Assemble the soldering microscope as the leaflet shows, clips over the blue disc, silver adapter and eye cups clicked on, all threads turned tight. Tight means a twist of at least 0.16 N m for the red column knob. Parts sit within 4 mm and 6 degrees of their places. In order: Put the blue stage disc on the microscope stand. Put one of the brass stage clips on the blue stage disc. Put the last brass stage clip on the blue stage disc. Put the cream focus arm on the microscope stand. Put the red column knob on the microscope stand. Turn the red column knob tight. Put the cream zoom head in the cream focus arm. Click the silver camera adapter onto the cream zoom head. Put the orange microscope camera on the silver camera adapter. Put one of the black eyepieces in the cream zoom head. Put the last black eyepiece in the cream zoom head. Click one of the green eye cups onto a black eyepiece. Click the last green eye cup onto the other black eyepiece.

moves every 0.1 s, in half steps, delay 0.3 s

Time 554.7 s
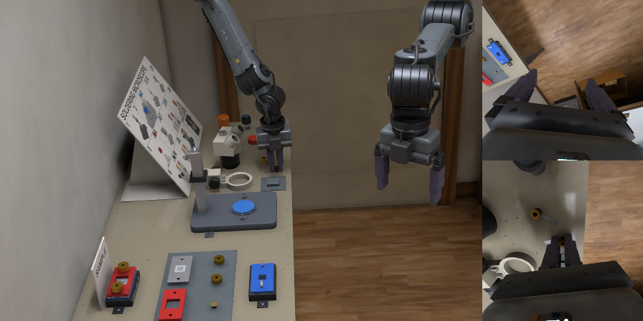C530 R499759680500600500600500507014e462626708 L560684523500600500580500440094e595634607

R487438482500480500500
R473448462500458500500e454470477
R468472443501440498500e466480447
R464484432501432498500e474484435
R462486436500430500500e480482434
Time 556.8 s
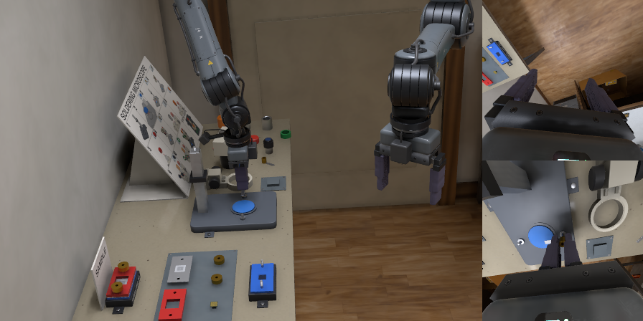C530 R477746641500600500505500600013e451612672 L560684523500600500580500440094e595634607

R502510501
R501512503
R499512502
R500510500
R501510498
R501510498
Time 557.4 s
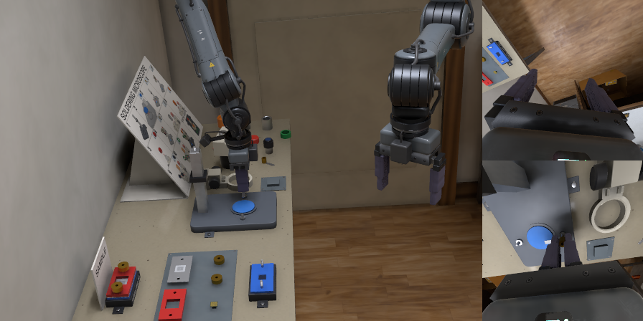C530 R477748641500600500504500600013e453613672 L561684523500600500580500440094e595634607

R500510500
R500512500
R500512500
R500510500
R500508500
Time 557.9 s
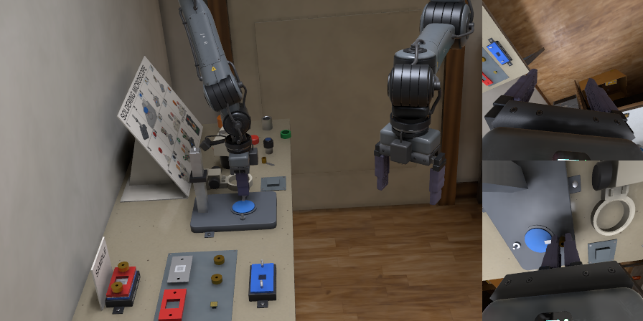C530 R477751641500600500504500600013e456615671 L560684523500600500580500440094e595634607

hold
R500500500
hold
hold
hold
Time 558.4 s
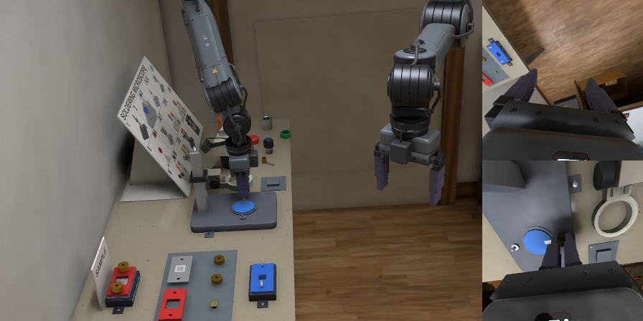C530 R477752641500600500504500600013e457616671 L560684523500600500580500440094e595634607

hold
hold
R500500500500500500510
R500500500500500500509
hold
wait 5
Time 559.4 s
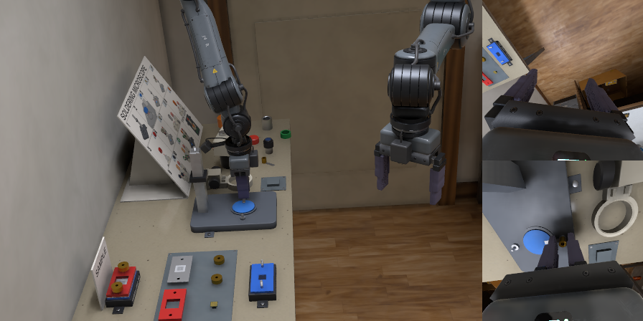C530 R477752641500600500504500600022e457616671 L560684523500600500580500440094e595634607

R502468508499510502506
R505440516499522502500
R502450526501544503500
R508478532501562503500
R514494537500570504500e493510549
R510496540499574506500e498512549
R508496539499574506500e500514553
